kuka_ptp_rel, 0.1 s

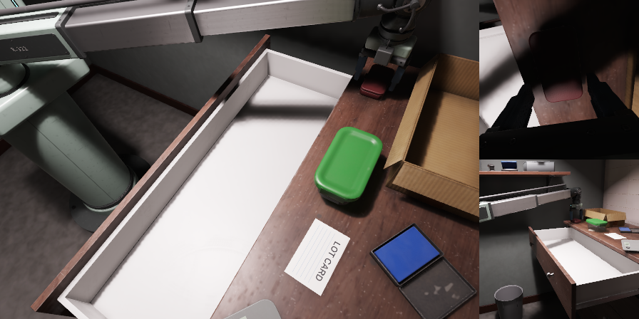R joints -31 96 290 308 0 -96 115, 987 560 201, 0 0 -100, 100 10 0, 78. Camera 1095 -81 757, -38 38 -84, 79 60 -9

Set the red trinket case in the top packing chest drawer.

PTP_REL {A1 0.00, A2 -0.36, A3 0.0, A4 0.0, A5 0.00, A6 0.36, A7 0.00}
